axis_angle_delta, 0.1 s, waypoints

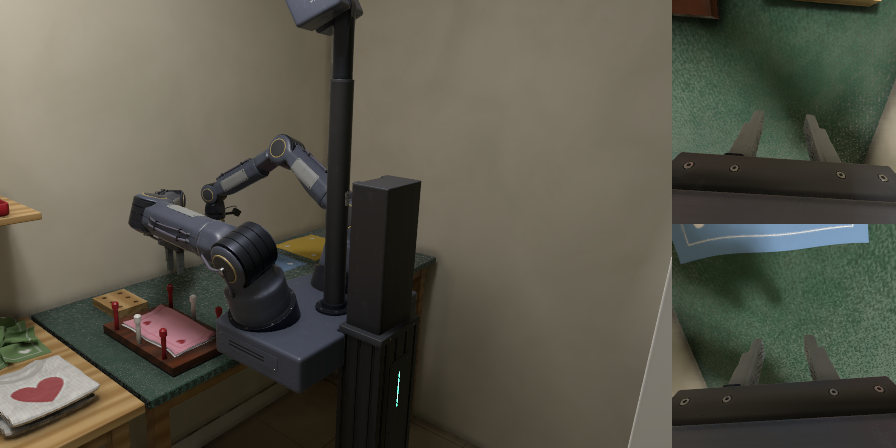R 623 -161 90, 0 0 -100, -100 2 0, 45. L 626 -1 87, 0 0 -100, 100 -2 0, 45. Base. Camera -712 883 680, 59 -76 -27, -78 -62 4

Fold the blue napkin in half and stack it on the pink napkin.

right position: 0.0 0.2 0.0; rotation: -0.50 -0.22 0.84 0.4
left position: 0.0 0.2 0.0; rotation: -0.25 -0.37 0.89 0.6
base: 0.0 -2.4 0.0
